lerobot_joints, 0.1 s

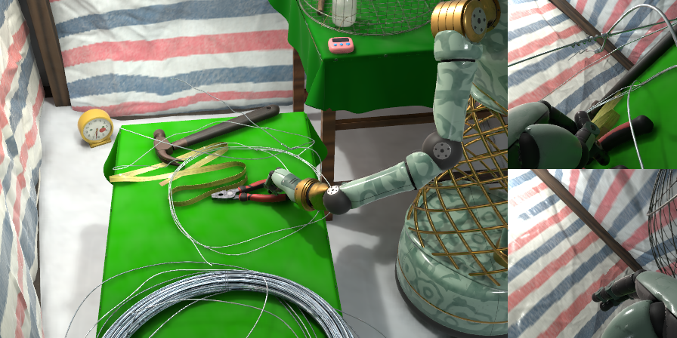R joints 123 26 28 127 -42 69 64, 425 2 348, 20 97 9, 98 -21 4, 81, tips 13 -10 103, 18 89 104, 3 90 105. L joints -26 31 -146 69 -54 -40 -100, 307 442 12, 52 0 -85, -85 -1 -52, 0, tips 31 -69 73, 17 -46 105, 4 -34 54. Torso joints 430. Camera -425 1288 1110, 50 -54 -68, -76 -65 -4
{"right_j1.pos": 122.5, "right_j2.pos": 25.7, "right_j3.pos": 28.4, "right_j4.pos": 127.3, "right_j5.pos": -42.0, "right_j6.pos": 69.0, "right_j7.pos": 64.4, "right_grip.pos": 100, "right_thumb_x.pos": 12.6, "right_thumb_y.pos": -10.3, "right_thumb_z.pos": 103.3, "right_index_x.pos": 17.8, "right_index_y.pos": 89.0, "right_index_z.pos": 104.3, "right_middle_x.pos": 3.4, "right_middle_y.pos": 89.6, "right_middle_z.pos": 105.3, "left_j1.pos": -26.1, "left_j2.pos": 30.7, "left_j3.pos": -146.3, "left_j4.pos": 68.8, "left_j5.pos": -53.8, "left_j6.pos": -39.5, "left_j7.pos": -100.0, "left_grip.pos": 0, "left_thumb_x.pos": 30.9, "left_thumb_y.pos": -69.1, "left_thumb_z.pos": 72.9, "left_index_x.pos": 17.3, "left_index_y.pos": -45.9, "left_index_z.pos": 105.2, "left_middle_x.pos": 4.4, "left_middle_y.pos": -33.5, "left_middle_z.pos": 53.8, "t1.pos": 430.3}

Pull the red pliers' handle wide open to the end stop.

{"right_j1.pos": 122.5, "right_j2.pos": 25.7, "right_j3.pos": 28.4, "right_j4.pos": 127.3, "right_j5.pos": -42.0, "right_j6.pos": 69.0, "right_j7.pos": 64.4, "right_grip.pos": 100, "right_thumb_x.pos": 12.6, "right_thumb_y.pos": -10.3, "right_thumb_z.pos": 103.3, "right_index_x.pos": 17.8, "right_index_y.pos": 89.0, "right_index_z.pos": 104.3, "right_middle_x.pos": 3.4, "right_middle_y.pos": 89.6, "right_middle_z.pos": 105.3, "left_j1.pos": -24.9, "left_j2.pos": 30.3, "left_j3.pos": -143.3, "left_j4.pos": 67.0, "left_j5.pos": -57.2, "left_j6.pos": -41.7, "left_j7.pos": -98.5, "left_grip.pos": 0, "left_thumb_x.pos": 30.5, "left_thumb_y.pos": -69.4, "left_thumb_z.pos": 72.6, "left_index_x.pos": 18.1, "left_index_y.pos": -45.9, "left_index_z.pos": 104.9, "left_middle_x.pos": 4.4, "left_middle_y.pos": -33.3, "left_middle_z.pos": 54.0, "t1.pos": 430.2}
